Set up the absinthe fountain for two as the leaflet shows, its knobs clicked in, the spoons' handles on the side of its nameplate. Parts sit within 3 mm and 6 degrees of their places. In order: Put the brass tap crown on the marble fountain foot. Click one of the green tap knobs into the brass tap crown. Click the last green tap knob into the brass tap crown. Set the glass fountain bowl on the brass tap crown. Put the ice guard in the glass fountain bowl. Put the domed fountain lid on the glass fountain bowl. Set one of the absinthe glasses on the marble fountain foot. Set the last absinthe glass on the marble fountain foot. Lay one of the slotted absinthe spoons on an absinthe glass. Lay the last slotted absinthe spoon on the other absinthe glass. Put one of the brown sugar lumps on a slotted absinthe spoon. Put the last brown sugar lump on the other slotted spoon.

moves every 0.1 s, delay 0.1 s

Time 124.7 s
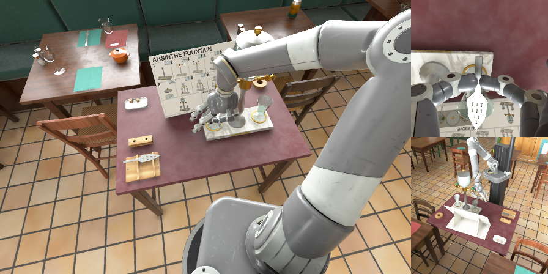C559 R512665370494600499403494478001t500485658i530607670m500510659r470607669e576542314

hold
hold
hold
R500501500499500500500t500501500m500498499
Rt500500499m500499500
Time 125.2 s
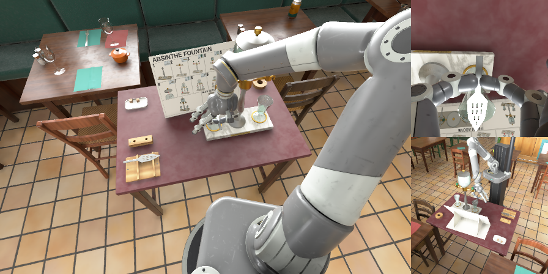C559 R512667370494600500402494479001t500486657i530607670m500510660r470607669e576542315

Rt500498500m500502500
Rt500497500m500503500
Rt500496500m500505500
Rt500492500i500505497m500509500r500505497
Ri500511493r500510493
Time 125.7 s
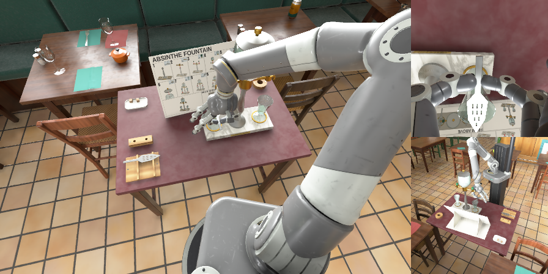C559 R512667370494600499402494479006t500483657i530607670m500513660r470607669e576543315

Rt500496501i500513491r500511492
Rt500498501i500511491r500510493
Ri500508494
R501496500i500505496m500501500r500505496
R501491500r500504497
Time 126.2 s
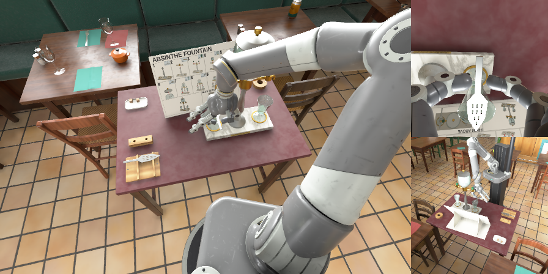C559 R512667370494600499402494479020t500477658i530622659m500520660r470621660e576543315

R501488500i500501499
R501488500
R501491500
hold
hold
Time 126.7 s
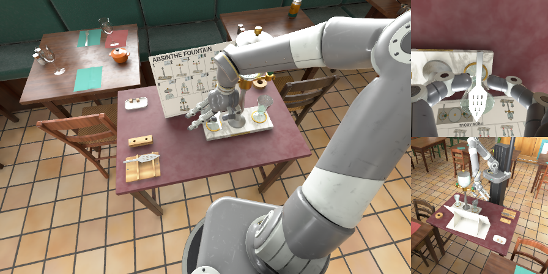C559 R513662370494600499402494479021t500476658i530625657m500521660r470625657e576540312

hold
R499494499500501500500
R497488496500502500500
R493488491501506500500e497491491
R487491485501511500500e493489490
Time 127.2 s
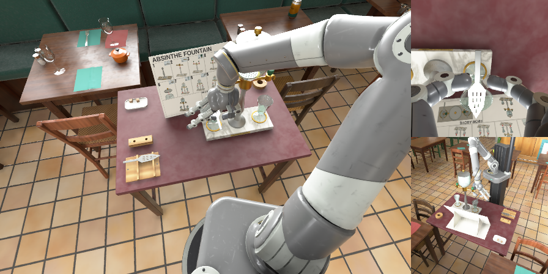C559 R512660370494600499402494480021t500476658i530625657m500521660r470625657e576539310

R479493481500515500500
R471495478501517500500
R466498477501518500500
R463500479500518501500
R460503481500518501500
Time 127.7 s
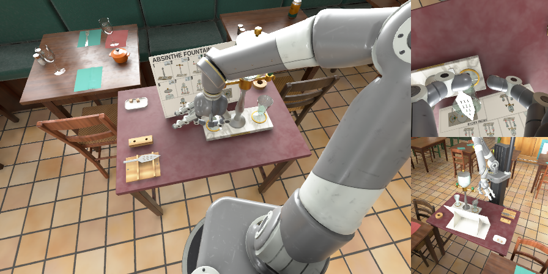C559 R499656359495600503401494509021t500476658i530625657m500521660r470625657e567532305

R458505482500519501500
R454506483500519501500
R453508485500518501500
R451511487500518501500e467509516
R450513488500518501500
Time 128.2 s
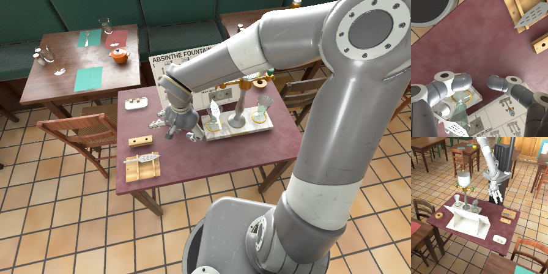C559 R475659349495600505410493544021t500476658i530625657m500521660r470625657e548531308

R450515490500518501500
R450516491500518502500
R451518492500518502500
R452519493501519502500
R454521495501519502500
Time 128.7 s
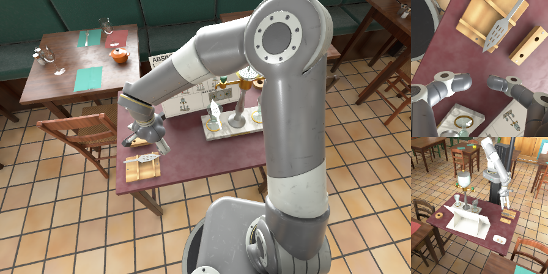C559 R447668343496600505432493573021t500476658i530625657m500521660r470625657e526539317

R456522496501518501500e461524509
R459524497501518501500
R463525497501518501500
R468524497501517501500
R475523499501515501500
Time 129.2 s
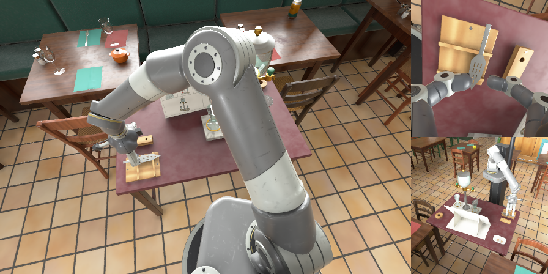C559 R424681340498600507462493592021t500476658i530625657m500521660r470625657e503553320

R485521500501510501500
R493519501501505501500
R498517502
R500515502
R501509501
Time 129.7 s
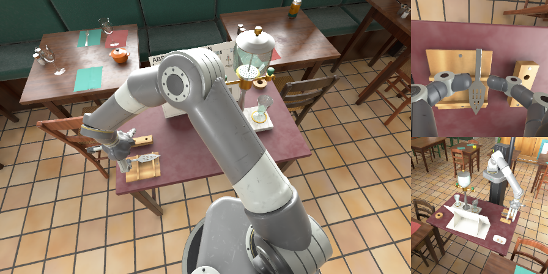C559 R416692340499600508478492597021t500476658i530625657m500521660r470625657e493562321

R500503500
hold
hold
R501507500
R502514500500500501500
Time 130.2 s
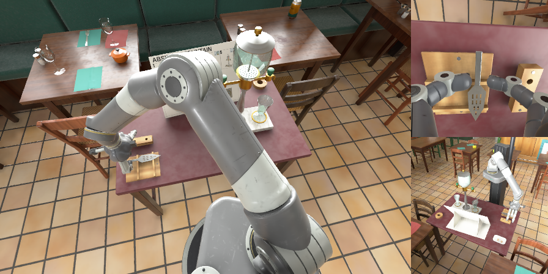C559 R416695340498600509478491597021t500476658i530625657m500521660r470625657e492563321

R501515501
R500512501
R500506500
R500502500
hold
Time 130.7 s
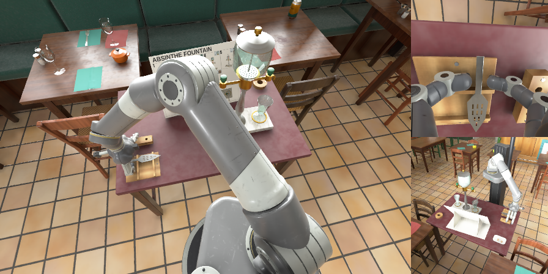C559 R416702340498600508478491597021t500476658i530625657m500521660r470625657e490567322

hold
Rt500505500m500495500
hold
Rt500505500
Rt500504500m500495500
Rt500503500m500495500
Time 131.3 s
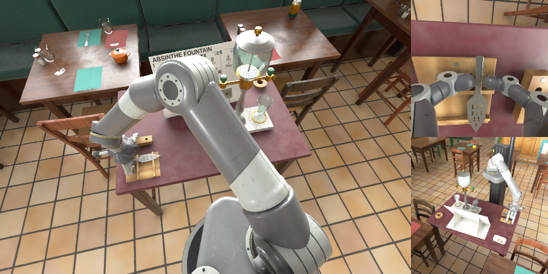C559 R416702340497600508478491597012t500481658i530625657m500516660r470625657e490567322

Rt500503500m500495500
Rt500504500m500495500
Rt500500499i500499501m500498499
Rt500502498i500495504m500496497r500497502
Rt500503497i500493506m500493495r500492506
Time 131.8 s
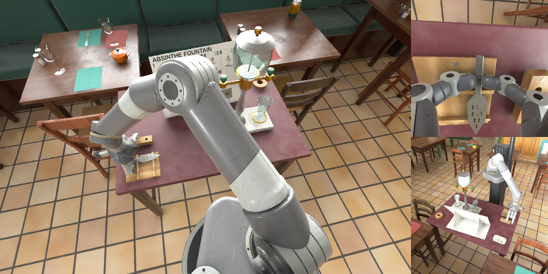C559 R416702340497600508478491597006t500483658i530624657m500513660r470625657e490567322

R500495500i500492506r500493506
R500486500t500505498i500492506m500493497r500492506
R502480499500499500500t500503499i500492506m500498500r500492506
R506479498500498500500i500492505r500492506
R514478495499496500500i500492505r500492505e518482500
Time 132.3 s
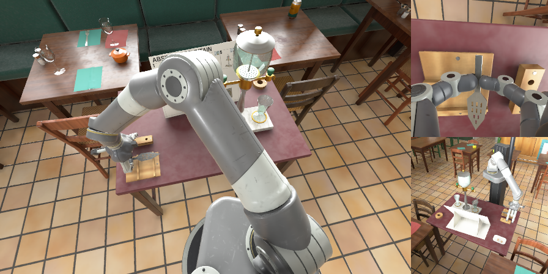C559 R417695340497600509477491597001t500485657i530613666m500510659r470613666e492563321

R524475492499493501500m500497499r500495503e528475499
R535473491500490501500t500503499i500498501r500498501e534469495
R541472489500488500500e539468493
R544473489499487500500e542469491
R546474491498487500500
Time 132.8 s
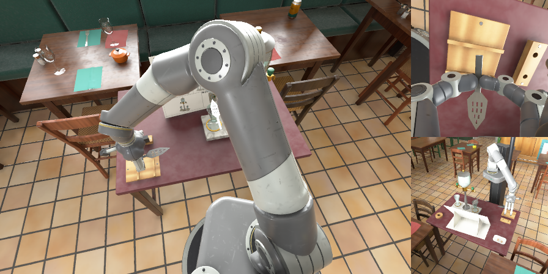C559 R433681335494600508460490591001t500485657i530606670m500510659r470607670e508548319

R547475493498486500500
R548477494499486500500
R548479495499486499500i500501500m500496499
R548481497498486499500
R548482499498487499500e532479470
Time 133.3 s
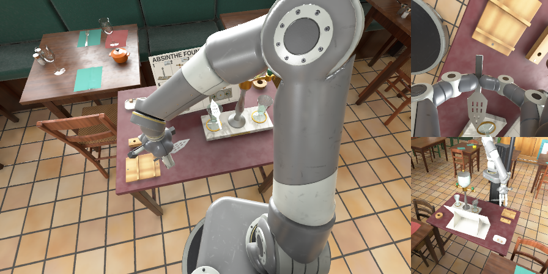C559 R457669332492599506440490579001t500486658i530607670m500510660r470607670e532533310

R549483501499487499500e522477460
R549484502499486499500e516479458
R549486504498486499500t500503499m500495498e511483460
R547487506499487499500e507487464
R546488508499487499500e507491470
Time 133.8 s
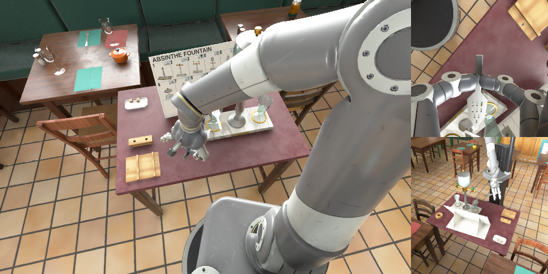C559 R487659333491600502419492558000t500486658i530607670m500509660r470607670e545521289

R546489510499487499500
R548491512500487499500
R550492513500486499500
R550493515500486499500
R550495518500486499500
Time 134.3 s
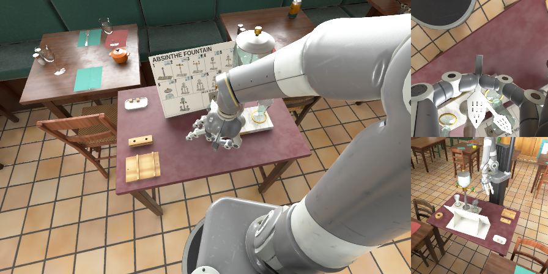C559 R513654340491600500407492535000t500486658i530607670m500509661r470607670e549518275

R550497520500486499500
R549498522500486499500
R547500524501487498500
R546501526501487498500
R545503528501487499500
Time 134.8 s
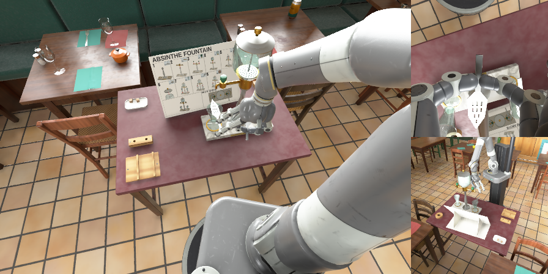C559 R540653352492600498401493509000t500486658i530607670m500509661r470607670e559519279

R544505530501488499500
R542507532501488499500
R539508533502489499500e532519522
R535509533502490499500e529520522
R529510532501491499500e523520522
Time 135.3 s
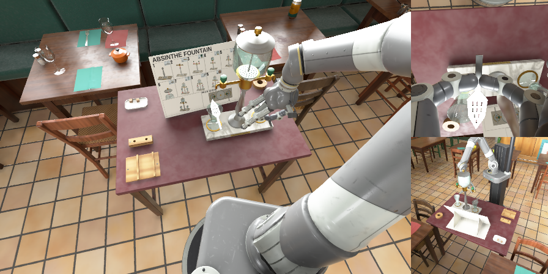C559 R563657370493600498401493486000t500486658i530607670m500509660r470607670e577528291

R517512527501494499500e515518521
R507512521501497499500e509514518
R501511516
R498510512m500495497
R498506507
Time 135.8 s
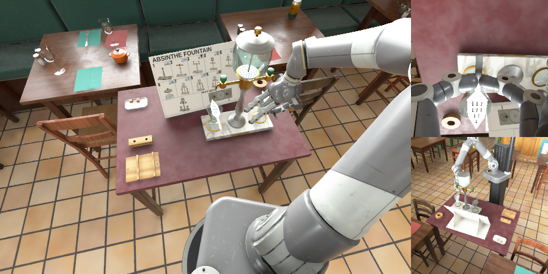C559 R570663382494600498403493478000t500486658i530607670m500509660r470607670e586538302

hold
hold
R500499500
R500500501
R500503501501501500500
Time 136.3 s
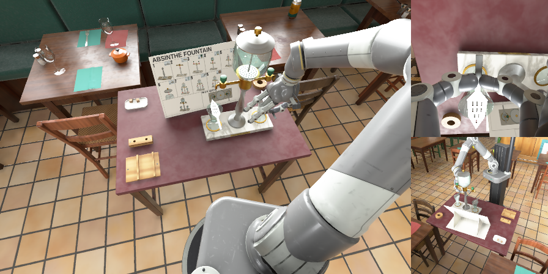C559 R570664383494600498403494478000t500486658i530607670m500509660r470607670e586539304

R500506500
R500506500
R500505500
R500503500
hold
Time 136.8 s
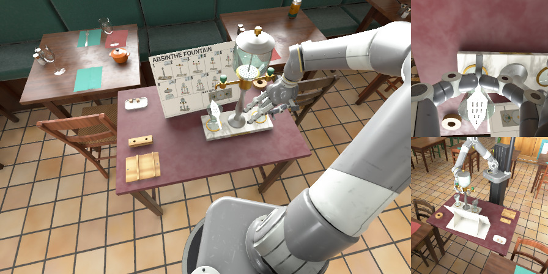C559 R570667384494600499403494479000t500486658i530607670m500509661r470607670e586540305

hold
Rt500501500m500497498
Rt500501500m500499500
Rt500498500m500502500
Rt500497500m500503500
Rt500495500m500505500
Rt500492500i500505497m500510500r500505497
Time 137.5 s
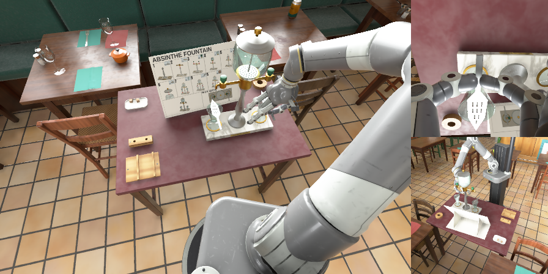C559 R570667384494600499403494478001t500485658i530607670m500510661r470607670e586540305

Ri500511493m500509500r500511493
Ri500513491r500513491
Ri500510492r500510492
Ri500506494r500507494
Ri500504496r500505496
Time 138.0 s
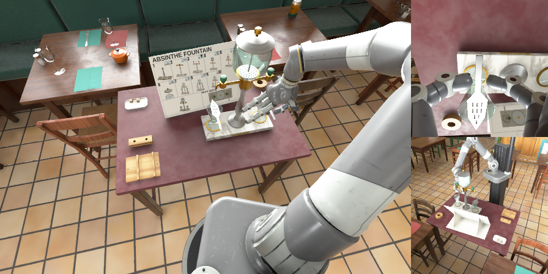C559 R570667384494600499403494478020t500477658i530620661m500520661r470620661e586540305

Ri500505496
R500497500
R500491500
R501487500
R501488500
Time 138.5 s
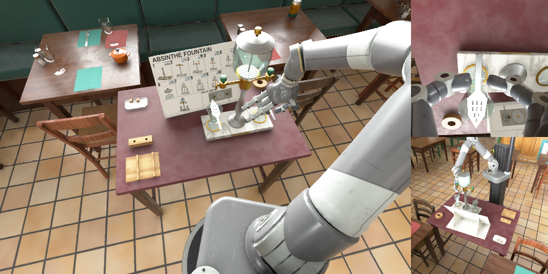C559 R570665384494600499403494478021t500477658i530624658m500521661r470624657e586539304

R501492500
R500496500
hold
hold
hold
R502495500
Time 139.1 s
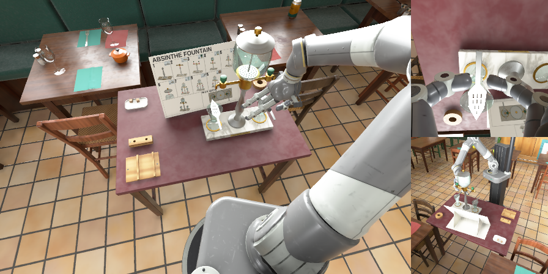C559 R570661384494600499403494478021t500477658i530625657m500521661r470625657e585538302

R506490501502500500500
R516489503504499501500
R528490505507497502500
R539490509509497502500
R546489512511497503500
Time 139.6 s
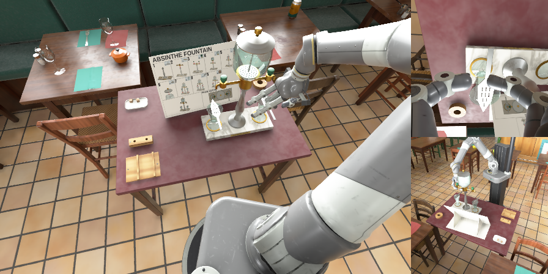C559 R577657385493600505403494476021t500477658i530625657m500521661r470625657e587536298

R547487516511498503500
R547484518510500502500
R543479520509501502500
R538474523509503502500
R529468525507507501500
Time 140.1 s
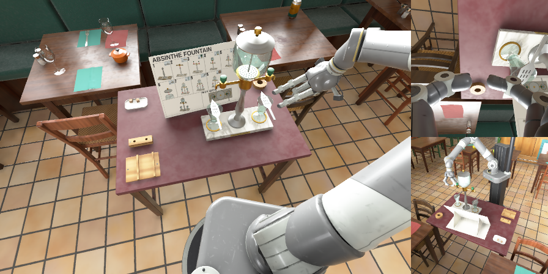C559 R602648395488596523404494473021t500477658i530625657m500521661r470625657e599540290

R519463527504510500500
R504458526502513500500
R492455522500515500500
R481454517499517499500
R473457514498517499500
